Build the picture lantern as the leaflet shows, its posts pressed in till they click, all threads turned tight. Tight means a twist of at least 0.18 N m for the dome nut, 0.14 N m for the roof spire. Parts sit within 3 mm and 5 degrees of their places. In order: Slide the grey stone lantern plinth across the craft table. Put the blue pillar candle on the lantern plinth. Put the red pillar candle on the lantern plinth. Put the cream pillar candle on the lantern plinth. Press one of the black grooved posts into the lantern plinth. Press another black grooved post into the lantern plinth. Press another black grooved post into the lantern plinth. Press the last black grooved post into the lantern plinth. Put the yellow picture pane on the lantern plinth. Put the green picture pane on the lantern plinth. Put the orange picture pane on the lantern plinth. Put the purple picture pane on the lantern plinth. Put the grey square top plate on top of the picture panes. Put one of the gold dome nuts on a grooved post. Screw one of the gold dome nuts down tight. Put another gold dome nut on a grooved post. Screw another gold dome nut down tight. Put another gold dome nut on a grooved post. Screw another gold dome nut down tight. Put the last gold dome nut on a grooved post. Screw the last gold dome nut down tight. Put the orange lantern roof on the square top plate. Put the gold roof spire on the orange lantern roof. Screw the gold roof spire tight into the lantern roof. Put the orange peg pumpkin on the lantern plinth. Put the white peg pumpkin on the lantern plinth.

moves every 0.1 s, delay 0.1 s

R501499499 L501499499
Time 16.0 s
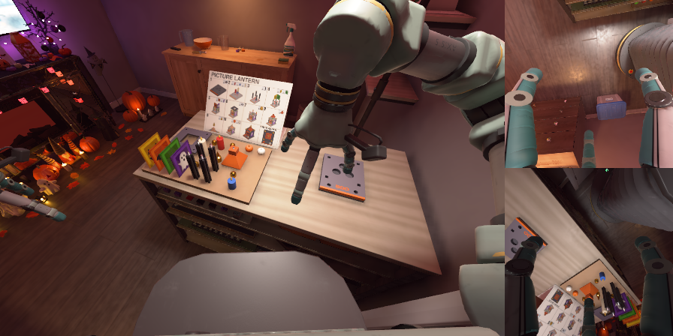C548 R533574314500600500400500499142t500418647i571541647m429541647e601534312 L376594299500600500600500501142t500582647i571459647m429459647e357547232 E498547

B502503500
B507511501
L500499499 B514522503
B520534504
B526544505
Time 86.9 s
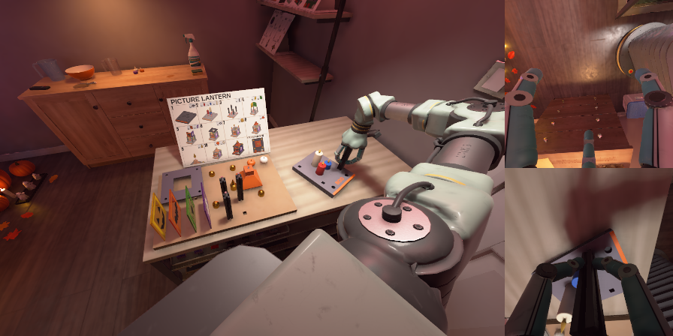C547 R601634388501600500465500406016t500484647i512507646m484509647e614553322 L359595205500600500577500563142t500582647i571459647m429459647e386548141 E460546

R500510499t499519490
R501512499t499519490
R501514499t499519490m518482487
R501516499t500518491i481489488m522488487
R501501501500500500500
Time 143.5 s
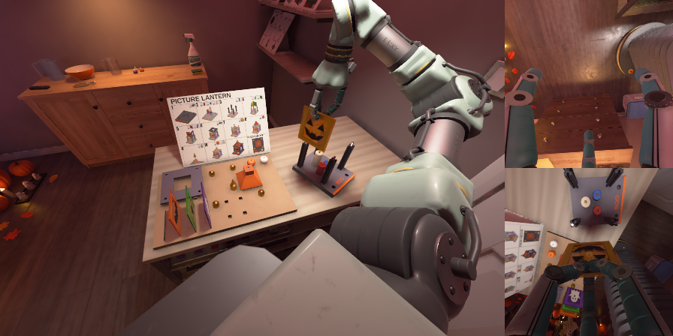C547 R558574377499600500513500401001t500493646i507502645m491506647e603547333 L360594205500600500577500563142t500582647i571459647m429459647e386547141 E460546

R523509509
hold
hold
R501499499
hold
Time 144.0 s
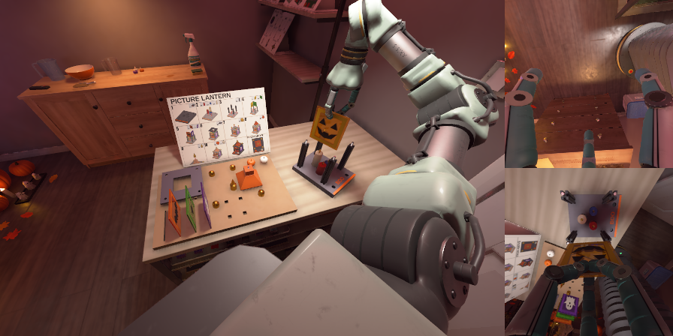C547 R569577381500600500516500401001t500493646i507502645m491506647e606550331 L359594205500600500577500563142t500582647i571459647m429459647e386548141 E460546

hold
R500505499498503502500
R501511499497506504500
R501511499496506504500
R501507499498505503500
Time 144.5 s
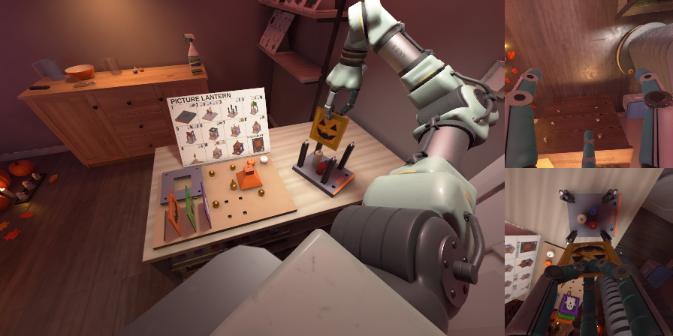C547 R568578381499600498514499401001t500493646i507502645m491506647e606550331 L360594205500600500577500563142t500582647i571459647m429459647e386548141 E460546

hold
R500499498500501501500
hold
hold
R501498499
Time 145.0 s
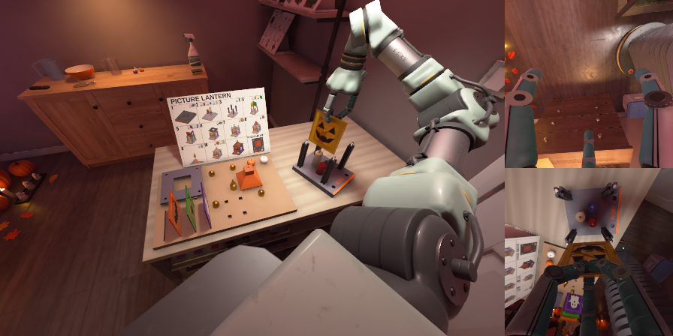C547 R568580381496600497510497401001t500493646i507502645m491506647e607551330 L360594205500600500577500563142t500582647i571459647m429459647e386548141 E460546

hold
hold
R500499499
R500501499
R500503498
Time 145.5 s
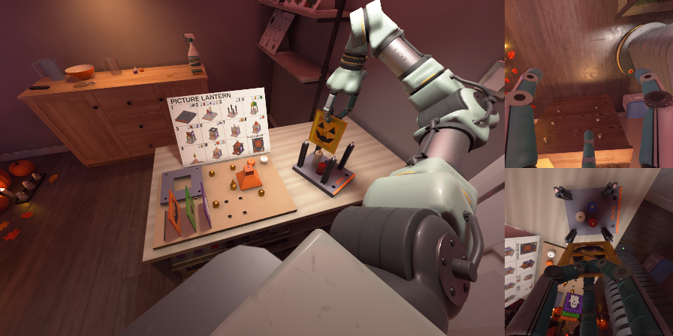C547 R568580381495600497510497401001t500493646i507502645m491506647e607551330 L360594205500600500577500563142t500582647i571459647m429459647e386548141 E460546

R500505498
R501506499
R500506499
R500506499
R500506499
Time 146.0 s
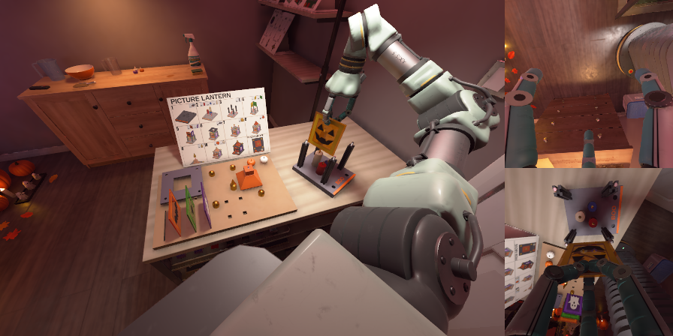C547 R568583381496600496510497401001t500493646i507502645m491506647e607552330 L360594205500600500577500563142t500582647i571459647m429459647e386548141 E460546

R501506499
R501507499
R501507499
R501507498
R501506498
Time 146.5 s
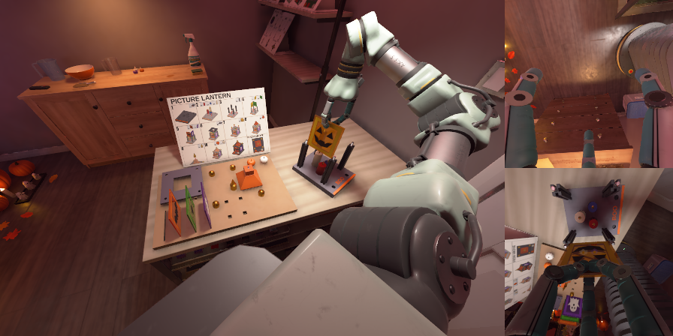C547 R568586381496600496510497401001t500493646i507502645m491506647e608553329 L360594205500600500577500563142t500582647i571459647m429459647e386548141 E460546

R501504498
R500502499
hold
hold
hold
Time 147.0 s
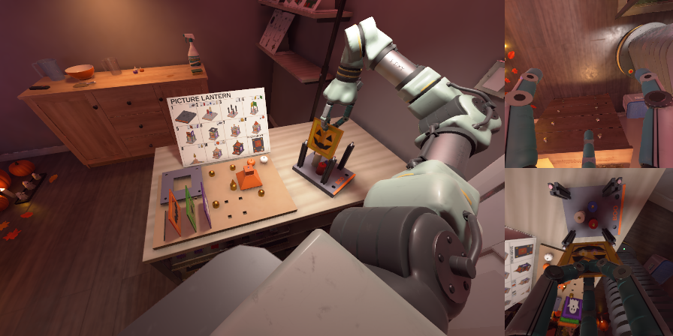C547 R568588381496600496510497401001t500493646i507502645m491506647e608554329 L360594205500600500577500563142t500582647i571459647m429459647e386548141 E460546

hold
hold
hold
R501498498
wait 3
R500511499
R500524499
R500537498
R500543499
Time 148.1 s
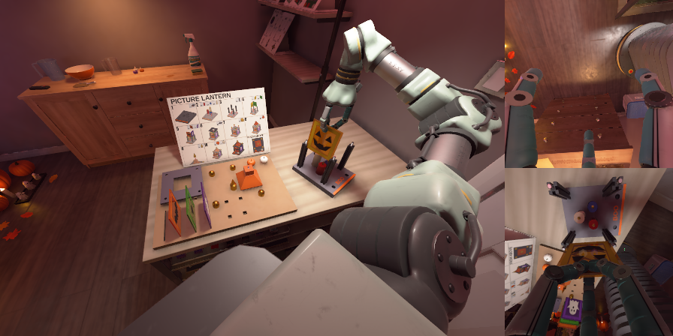C547 R568591381496600496510497401001t500493646i507502645m491506647e609554328 L360594205500600500577500563142t500582647i571459647m429459647e386548141 E460546

R501546498
R501547499
R500544498
R500539499
R500530499
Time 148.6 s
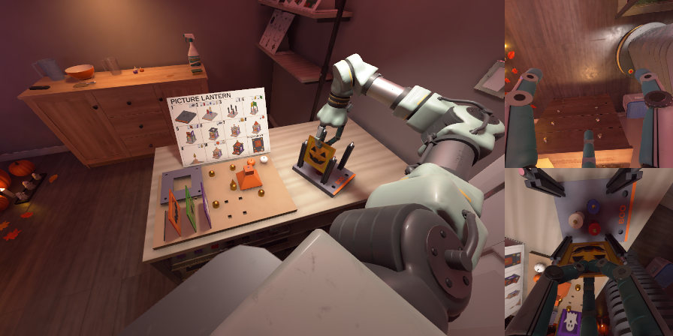C547 R568608381496600496510497401001t500493646i507502645m491506647e611558326 L359594205500600500577500563142t500582647i571459647m429459647e386548141 E460546

R501521499
R501512499
hold
hold
hold
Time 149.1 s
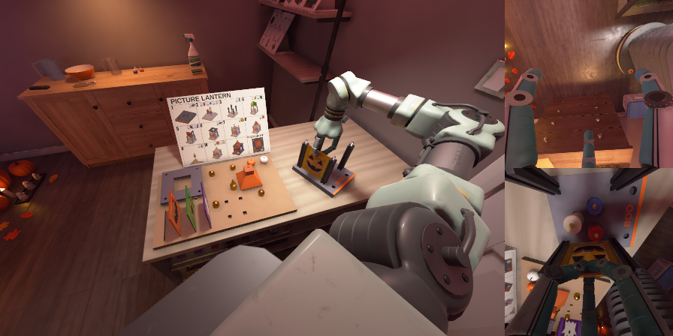C547 R568617381496600496510497401001t500493646i507502645m491506647e611559325 L360594205500600500577500563142t500582647i571459647m429459647e386548141 E460546

hold
Rt500505497i494497497m507495496
R500498499500499500500t500500499i499500500m501500500
Rt500498500i501501500m499501500
R500496499500500500500t500497500i502502500m498501500
R499485498t500497500i503502499m497502499
R494474496t500491500i508505500m493504499
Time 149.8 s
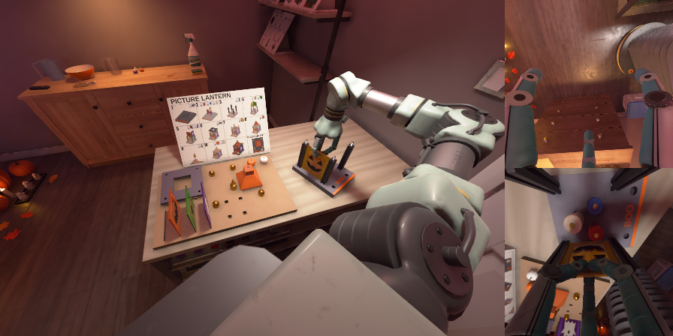C547 R568617381496600496511497401006t500490646i509503646m488507647e611559325 L359594205500600500577500563142t500582647i571459647m429459647e386548141 E460546

R477471488500502500500i509507501m494503500
R457476480500504499500i509507501m497502500
R441485472500505499500
R432492468500506499500i500502500
R430496467500506499500i498499500e473480525
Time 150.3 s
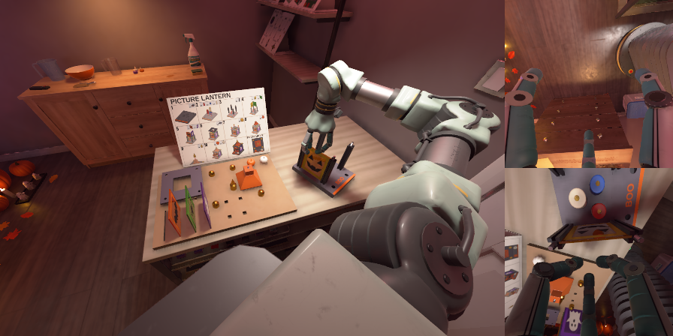C547 R555609376496600497507497400024t500481646i519511646m483510646e609556328 L359594205500600500577500563142t500582647i571459647m429459647e386548141 E460546

R430498466500507499500e467476528
R431499466500507500500e462474530
R431499466501507500500e456472531
R431499467501506500500
R430499467500506500500
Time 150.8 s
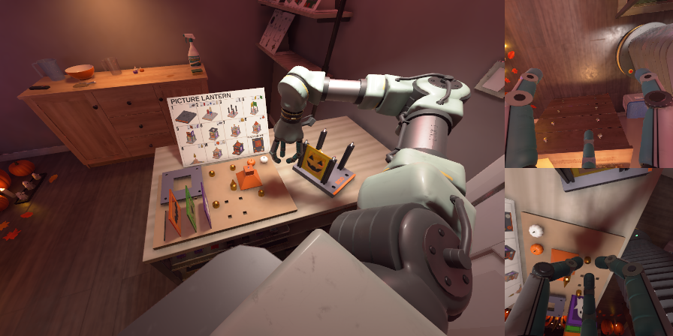C547 R528609364498600498498498400022t500481646i517510646m483510646e597548339 L360594205500600500578500563142t500582647i571459647m429459647e386548141 E460546

R430499467500506500500
R430499466500507500500
R430499467500507500500
R430499467500507500500e426488522
R430499467500506500500e422489517
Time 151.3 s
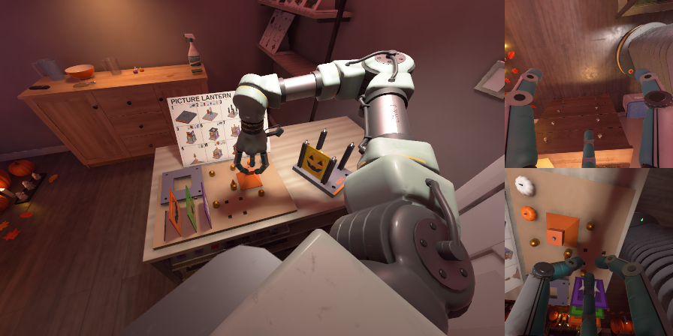C547 R501609352499600499489499401022t500481646i517509646m483510646e574540351 L360594205500600500577500563142t500582647i571459647m429459647e386547141 E460546

R430499467500506500500
R430499467501506500500
R430499467501506500500
R431500467501506500500
R433502468500506500500
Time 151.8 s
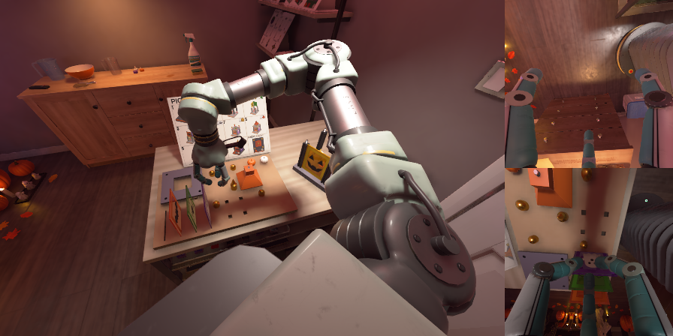C547 R473608340500600500481500402022t500481646i517509646m483510646e543536356 L360594205500600500578500563142t500582647i571459647m429459647e387547141 E460546

R445508473500505500500
R460513480500504501500
R478513488
hold
R498503499500501501500
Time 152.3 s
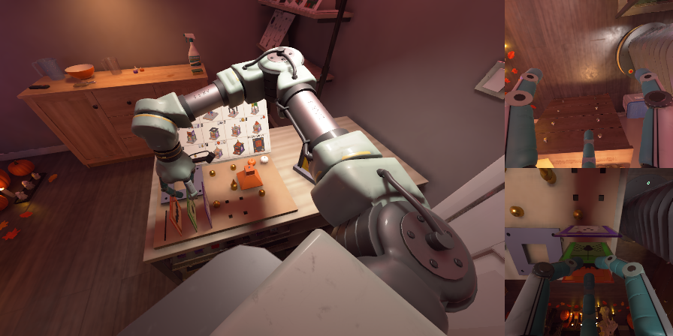C547 R455612331501600500476500403022t500481646i517509646m483510646e521539355 L360594205501600500577500563142t500582647i571459647m429459647e387547141 E460546

R501500500
hold
hold
hold
hold
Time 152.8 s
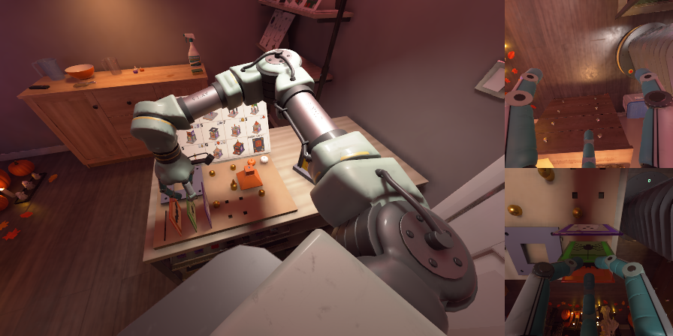C547 R454613331500600500475500403022t500481646i517509646m483510646e519540354 L360594205500600500577500563142t500582647i571459647m429459647e387547141 E460546

hold
R502499501
R502499501
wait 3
R502510500
R502520500t500503500i497499500m503498500
R502526500t500504500i497498500m504497500
R501523500t500504500
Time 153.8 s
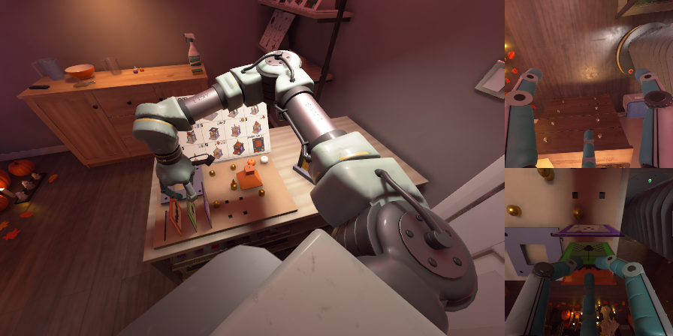C547 R454615332500600500475500403021t500482646i516509646m484510646e519541355 L360594205500600500577500563142t500582647i571459647m429459647e387547141 E460546

R501515500t500504500i497498500m504497500
Rt500504500i497498500m504497500
Rt500504500i497498500m504498500
Rt500504500i496498500m505498500
Rt500505500m501500499
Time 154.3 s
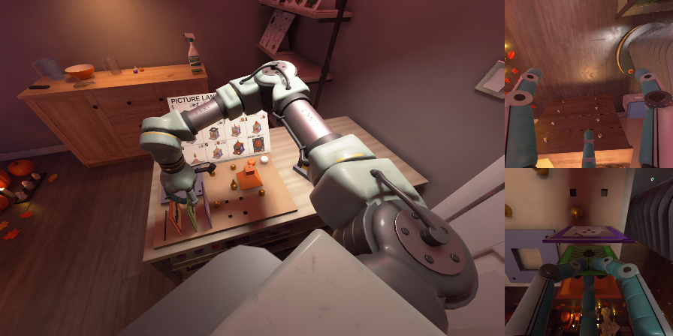C547 R454621332500600500475500403009t500488646i512507646m489506647e519545355 L360594205501600500577500563142t500582647i571459647m429459647e387547141 E460546

Rt500500499i496498500m500500499
Rt500499500i496498500m500500499
Ri496498500
Ri495498500
Rt500502499i497499498m503498498
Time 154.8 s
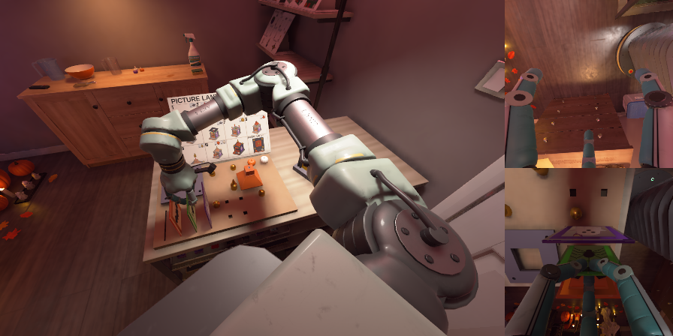C547 R454622332500600500475500403006t500488647i508504647m489507647e519545355 L360594205500600500577500563142t500582647i571459647m429459647e387547141 E460546

Rt500506497i492496495m508495496
Rt500510494i488494491m513492492
R501497500t500510495i487493492m515492492
R501485500i488494492m514493492
R501470499500501500500e500479497
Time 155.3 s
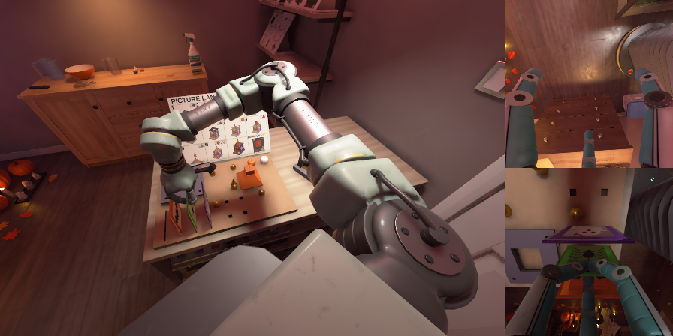C547 R454621332500600500475500403001t500492645i506502645m490505646e519545355 L360594205500600500577500563142t500582647i571459647m429459647e387547141 E460546

R501450499500505500500
R502435499500509500500
R503425500500513500500
R506423502500515500500
R519432510500516500500
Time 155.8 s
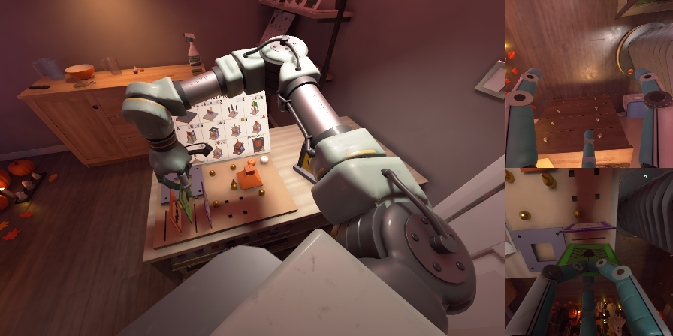C547 R454601332500600500466500406001t500492645i506502645m490505646e521534354 L360594205501600500577500563142t500582647i571459647m429459647e387547141 E460546

R534445520500516500500
R550462530500516500500
R561476536500516500500
R566486539500516500500
R568490540500516500500
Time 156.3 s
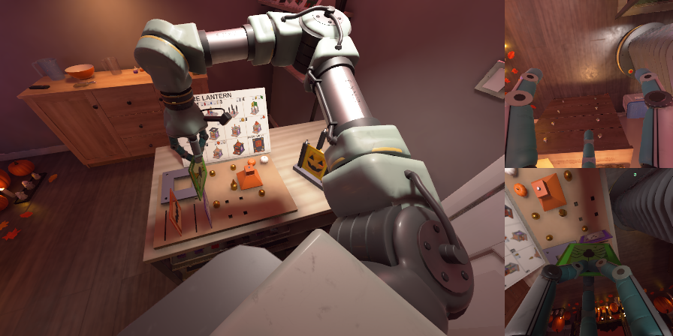C547 R469583341500600500447500415001t500492645i506502645m490505646e536523353 L360594205500600500577500563142t500582647i571459647m429459647e387547141 E460546

R568491540500516500500
R568491540500516500500
R568492540500516499500e562506489
R568492541500516499500e558507487
R568492541500516499500e554508485
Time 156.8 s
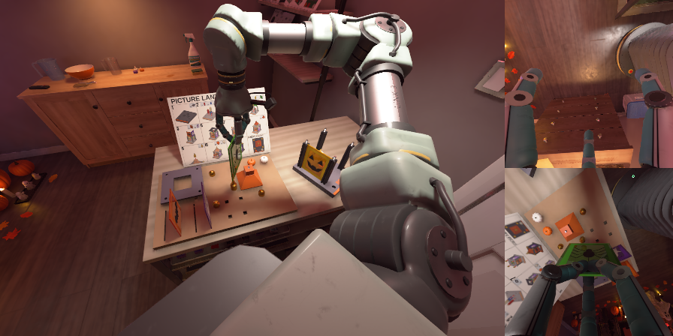C547 R495580356499600500430500429001t500492645i506502645m490505646e563526351 L360594205501600500577500563142t500582647i571459647m429459647e387547141 E460546

R568491541500516500500e550510484
R568491540500516500500
R568491540500516500500
R568492540500516499500
R567492541500516499500
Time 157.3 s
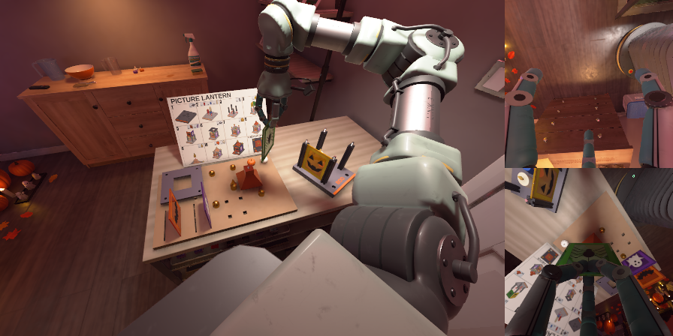C547 R521577371499600500416499445001t500492645i506502645m490505646e583530344 L360594205500600500577500563142t500582647i571459647m429459647e386547141 E460546

R567491541501516499500
R567491541501516499500
R568491540501516499500
R568491540500516499500
R568491540500516499500
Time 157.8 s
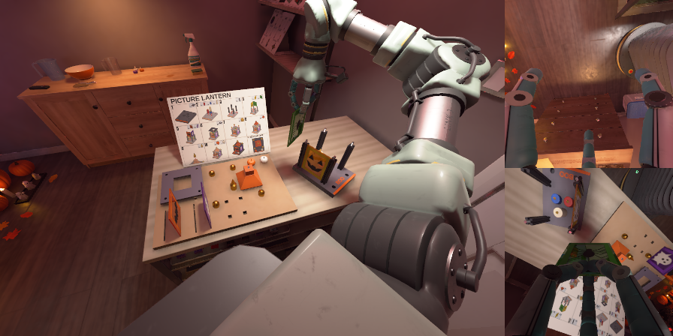C547 R547575387499600500407499464001t500492645i506502645m490505646e594534339 L360594205500600500577500563142t500582647i571459647m429459647e386547141 E460546

R565493539500515499500
R554500533501513499500
R541507524501510499500
R524508514
hold
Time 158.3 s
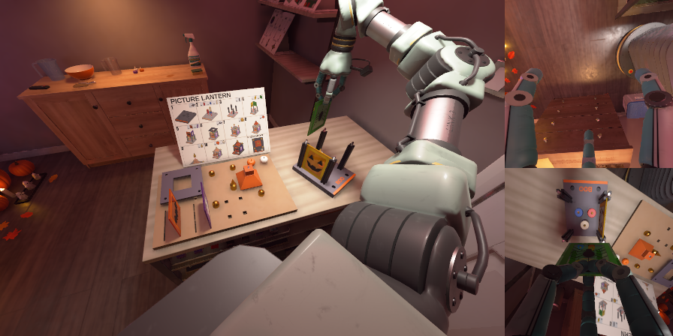C547 R568575400499600499402499482001t500492645i506502645m490505646e595535338 L360594205500600500577500563142t500582647i571459647m429459647e386547141 E460546

R504500502501501499500
R501498500501501499500
R501498499
hold
R500499498
